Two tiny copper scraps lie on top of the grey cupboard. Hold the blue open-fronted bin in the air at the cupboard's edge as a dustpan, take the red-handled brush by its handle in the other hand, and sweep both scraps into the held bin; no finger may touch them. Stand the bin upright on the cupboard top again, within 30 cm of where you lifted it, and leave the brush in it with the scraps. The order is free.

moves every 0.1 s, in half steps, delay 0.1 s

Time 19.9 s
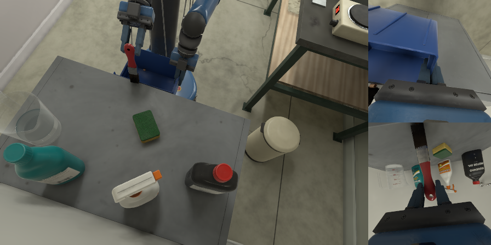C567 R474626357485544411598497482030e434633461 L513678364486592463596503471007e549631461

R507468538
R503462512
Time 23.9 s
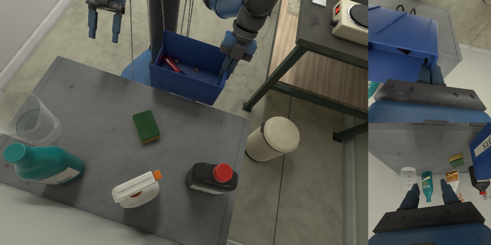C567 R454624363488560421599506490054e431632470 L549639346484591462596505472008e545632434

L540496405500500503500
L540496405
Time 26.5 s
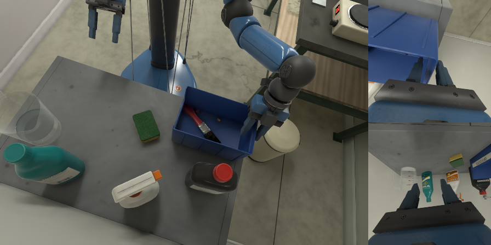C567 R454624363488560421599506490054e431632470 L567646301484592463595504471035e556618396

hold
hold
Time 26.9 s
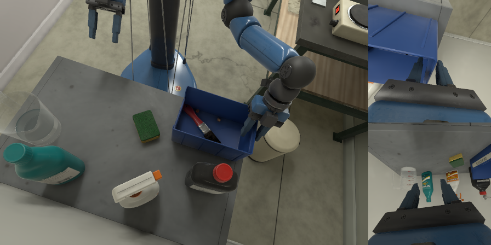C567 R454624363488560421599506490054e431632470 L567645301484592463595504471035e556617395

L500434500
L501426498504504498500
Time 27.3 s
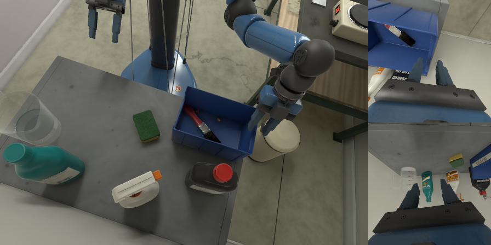C567 R454624363488560421599506490054e431632470 L568630300485594468594504466035e558611388

L533472465529528484500
L535476459529530484500
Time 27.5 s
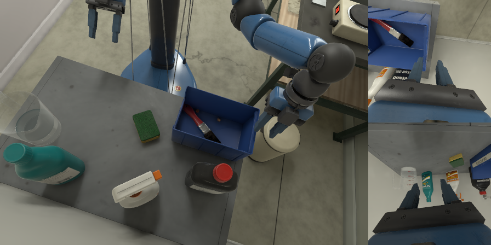C567 R454624363488560421599506490054e431632470 L571628297487596477592503460035e559607383

L533476465528528486500
L528474476525526486500
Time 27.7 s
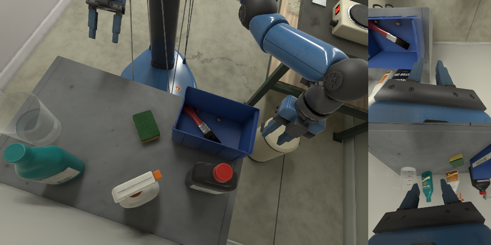C567 R454624363488560421599506490054e431632470 L575626293490599489586503450035e561597374

L520478487518520489500
L512484494513512492500
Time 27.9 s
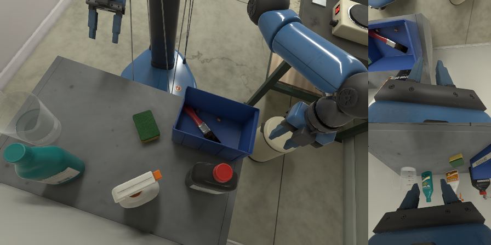C567 R454624363488560421599506490054e431632470 L577623290494600499581504442035e562586367

L506492499
L503496500
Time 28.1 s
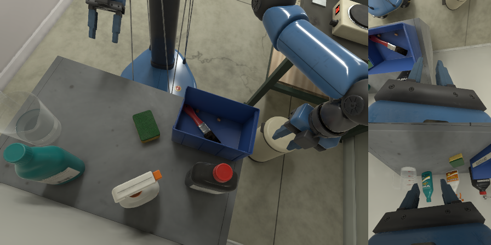C567 R454624363488560421599506490054e431632470 L578621290497600503579505439035e562580364

hold
hold
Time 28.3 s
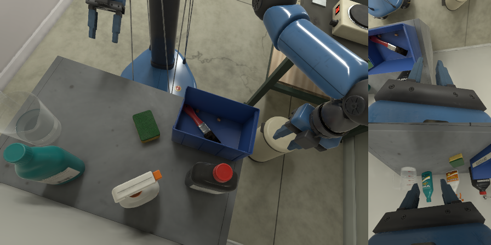C567 R454624363488560421599506490054e431632470 L579621290497600503579505440035e562579364

hold
hold
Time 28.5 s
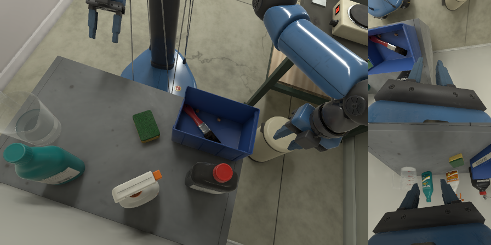C567 R454624363488560421599506490054e431632470 L579621290497600503580505440035e562580364

hold
hold
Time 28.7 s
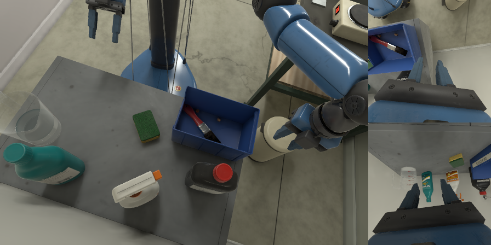C567 R454624363488560421599506490054e431632470 L579621290497600503580505440035e562580364

hold
hold
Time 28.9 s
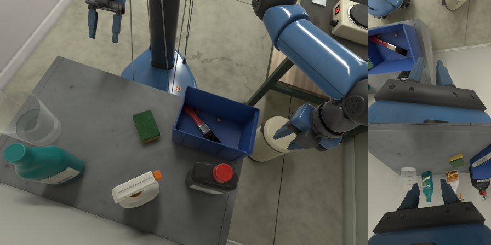C567 R454624363488560421599506490054e431632470 L579621290497600503580505440035e562580364

hold
hold
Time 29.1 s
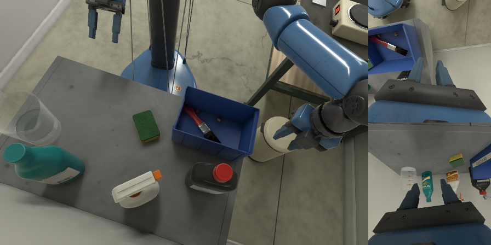C567 R454624363488560421599506490054e431632470 L579621290497600503580505440035e562580364

done
